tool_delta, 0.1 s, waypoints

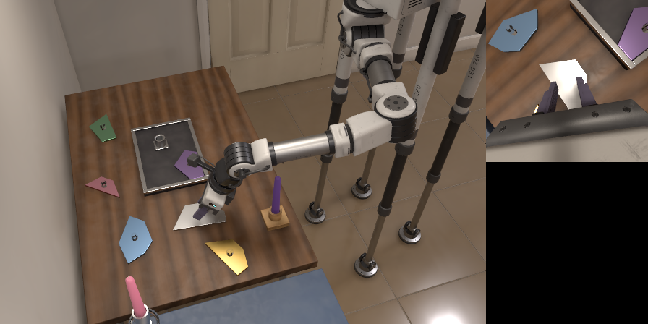R -112 991 775, -46 89 9, 20 0 98, 36. Base. Camera 1030, 0 73 69, 100 0 0

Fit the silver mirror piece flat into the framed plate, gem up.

R498500513500500500464 B500500500
